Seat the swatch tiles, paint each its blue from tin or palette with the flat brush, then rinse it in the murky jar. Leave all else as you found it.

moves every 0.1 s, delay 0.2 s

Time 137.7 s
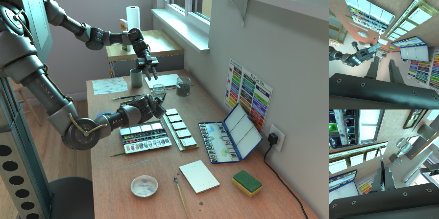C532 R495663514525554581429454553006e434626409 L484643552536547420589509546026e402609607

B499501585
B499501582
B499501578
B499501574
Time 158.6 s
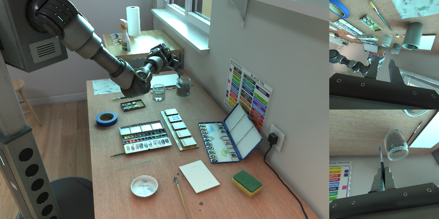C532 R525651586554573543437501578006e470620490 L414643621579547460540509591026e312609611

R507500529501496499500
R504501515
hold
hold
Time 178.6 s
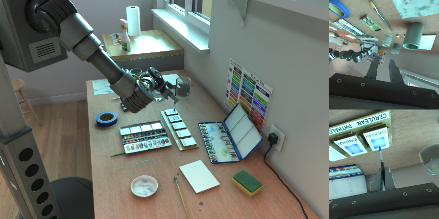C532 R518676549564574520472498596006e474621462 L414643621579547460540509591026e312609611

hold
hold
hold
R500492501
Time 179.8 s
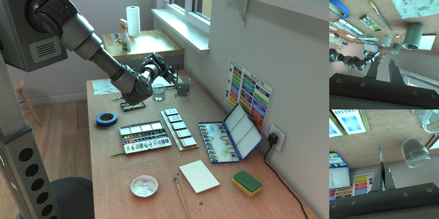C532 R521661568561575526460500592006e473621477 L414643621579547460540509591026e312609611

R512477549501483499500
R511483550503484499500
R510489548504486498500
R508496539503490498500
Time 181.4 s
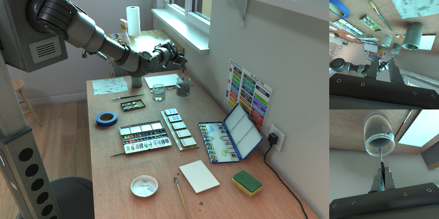C532 R531657607549572550428500570006e474607509 L414643621579547460540509591026e312609611

R503517504
R507512505
R510505498
R508502490
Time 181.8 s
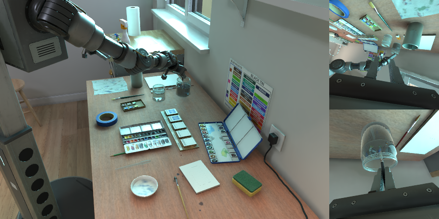C532 R531669608549572550428500570006e470606516 L414643621579547460540509591026e312609611

R501501485
R493500486
R486500494
R485499504
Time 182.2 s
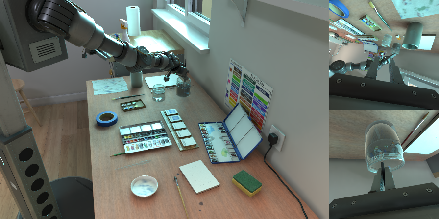C532 R534671606549572550428501570006e471606515 L414643621579547460540509591026e312609611

R490499513
R499500516
R508500512
R514500504
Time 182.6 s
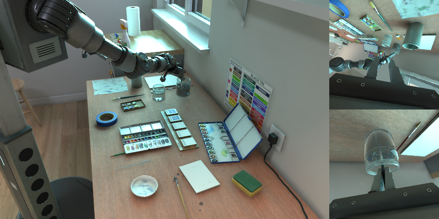C532 R529671606549572550428501570006e469609512 L414643621579547460540509591026e312609611

R514500495
R510500488
R501500485
R492499487
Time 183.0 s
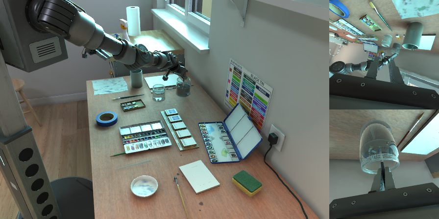C532 R533671609549572550428500570006e469603519 L414643621579547460540509591026e312609611

R486500494
R485500504
R490500512
R499499516
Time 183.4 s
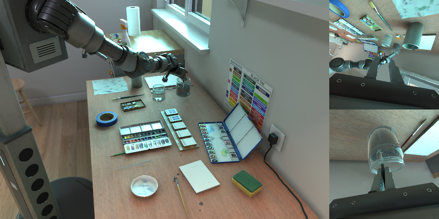C532 R531671604549572550428500570006e471609510 L414643621579547460540509591026e312609611

R508499513
R514500506
R510500501
R504500500
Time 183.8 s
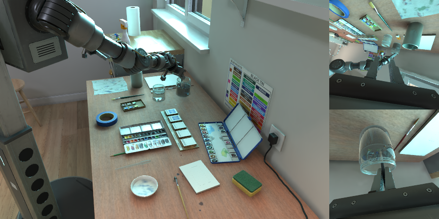C532 R530671609549572550428501570006e469606517 L414643621579547460540509591026e312609611

hold
hold
hold
R499489499
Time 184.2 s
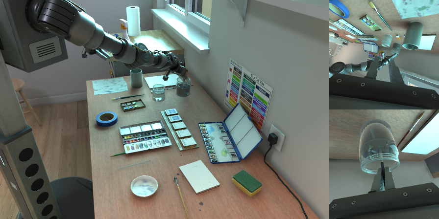C532 R533671610549572550428501570006e469602521 L414643621579547460540509591026e312609611

R499475497e513508477
R498459494
R497451491
R493454480500501501500
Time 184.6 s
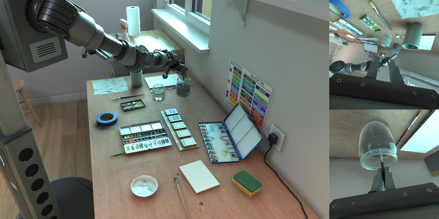C532 R532666610549572550429501570006e471604516 L414643621579547460540509591026e312609611

R490466467499504501500
R486486455498506501500
R483502447498507502500
R481512443498508502500
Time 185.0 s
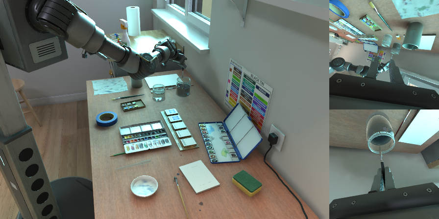C532 R529649602550572548430500571006e476610503 L414643621579547460540509591026e312609611

R481514443498509502500
R480515444498509502500e488521454
R480515443498509503500e485519456
R480514443498510504500
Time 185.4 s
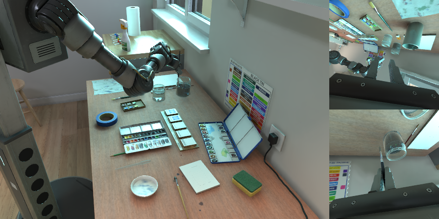C532 R522651580553575541438501578006e472621484 L414643621579547460540509591026e312609611

R480514443497511504500
R480514443497511504500
R480514443497510504500
R481514442497509503500
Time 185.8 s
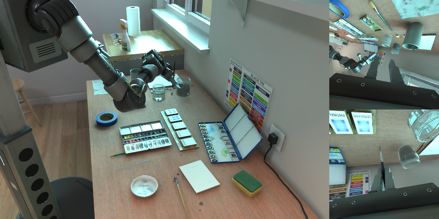C532 R513657557554578532449500586006e464628467 L414643621579547460540509591026e312609611

R481513442498508503500
R482513442498507502500
R481514444499506502500
R482514444499505501500
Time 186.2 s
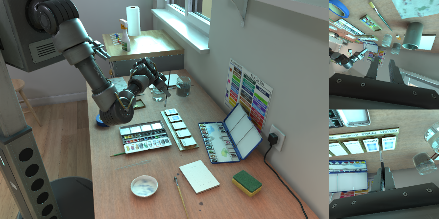C532 R505662534554581523460501592006e453633450 L414643621579547460540509591026e312609611

R481514445500505501500
R484512454500504501500
R487512462500503501500
R487513469501503501500e561439472
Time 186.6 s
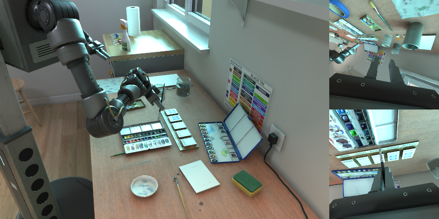C532 R497667511554582518467501594006e450627426 L414643621579547460540509591026e312609611

R489511472e574432488
R490510474500502500500e552451503
R493507482e524477505
R498501490
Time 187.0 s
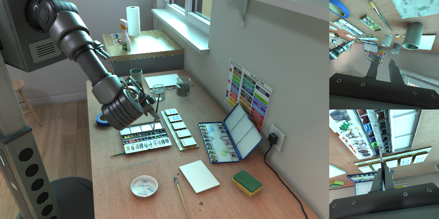C532 R493672497554582517471500596006e472604414 L414643621579547460540509591026e311609611

hold
hold
hold
hold
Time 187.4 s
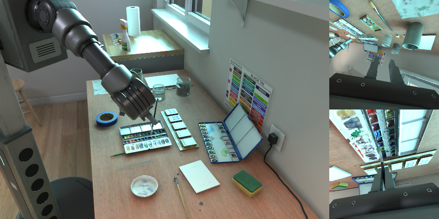C532 R490673492554583516472500596006e478598416 L414643621579547460540509591026e312609611

R503506504
R505513506
R505515505
R503512502
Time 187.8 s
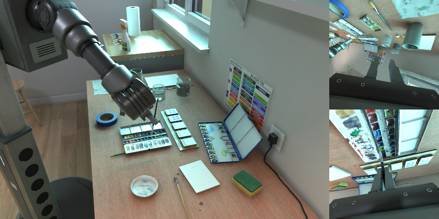C532 R491674493554583516472500596006e477598416 L414643621579547460540509591026e312609611

R501508499
R500503498
R501502496
R502502494
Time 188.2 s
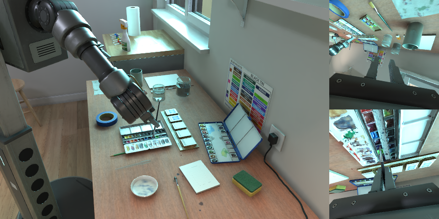C532 R493679494554583516472500596006e475602416 L414643621579547460540509591026e312609611

R501502497
R500502501
R499502504
R498502505
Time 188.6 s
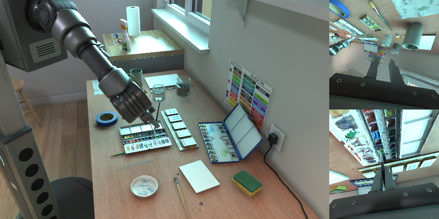C532 R493679493554583516472500596006e475601416 L414643621579547460540509591026e312609611

R499502502
R500502498
R501502495
R502502494
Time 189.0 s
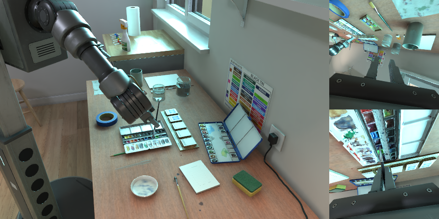C532 R492679494554582515472501596006e475602417 L414643621579547460540509591026e312609611

R501502497
R500502501
R499502504
R499502505
